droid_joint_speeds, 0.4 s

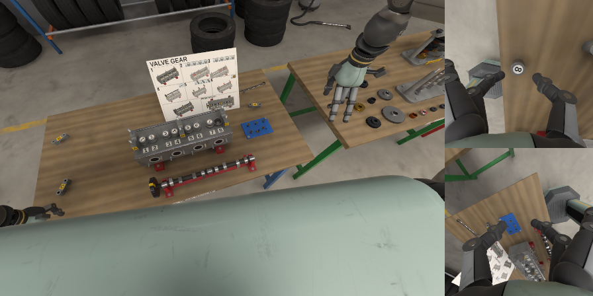R joints 122 65 -128 100 -80 12 -49, 492 -442 315, -1 0 -100, -99 17 1, 42, tips 0 -31 145, 23 103 129, 0 29 147, -23 102 129. L joints 79 100 -125 98 -44 -4 -85, 230 608 67, 0 0 -100, 99 16 0, 48, tips 0 33 145, 23 -102 130, 0 -32 146, -23 -102 130. Torso joints 857. Base. Camera 115 -8 783, 44 -6 -90, -13 -99 0

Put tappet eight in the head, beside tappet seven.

[0.00, 0.00, 0.00, 0.00, 0.00, 0.00, 0.00, 0.67, 0.000, 0.000, 0.000, 0.000, 0.000, 0.000, 0.000, 0.000, 0.000, 0.000, 0.000, 0.000, 0.00, 0.00, 0.00, 0.01, 0.00, -0.01, 0.01, 0.62, 0.000, 0.000, 0.000, 0.000, 0.000, 0.000, 0.000, 0.000, 0.000, 0.000, 0.000, 0.000, 0.000, 0.000, 0.000, 0.000]
